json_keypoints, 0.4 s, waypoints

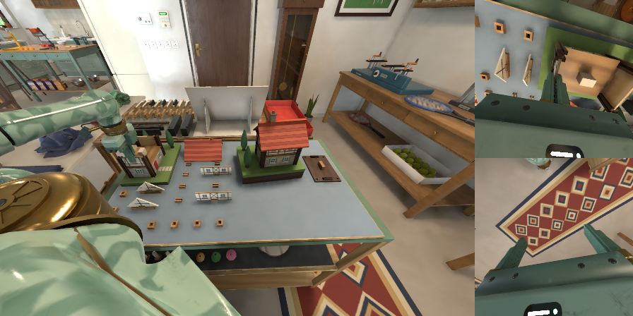R 230 -489 244, 1 -1 -100, 95 33 0, 110. L 233 642 134, -1 0 -100, 74 67 0, 3. Base. Head 39 42. Camera 140 53 536, 58 47 -67, 63 -77 0
{"right": {"points": [228.7, -488.3, 364.0, 168.1, -510.3, 243.7, 291.0, -468.0, 244.3]}, "left": {"points": [233.9, 641.7, 253.6, 241.7, 649.7, 133.6, 224.7, 634.3, 133.6]}, "base": [0.0, 0.0, 0.000], "head": [0.686, 0.732]}

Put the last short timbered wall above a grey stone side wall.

{"right": {"points": [228.8, -488.2, 363.9, 168.1, -510.3, 243.6, 291.0, -468.0, 244.1]}, "left": {"points": [233.9, 641.7, 250.3, 240.8, 648.7, 130.3, 225.9, 635.3, 130.3]}, "base": [0.0, -0.1, 0.000]}
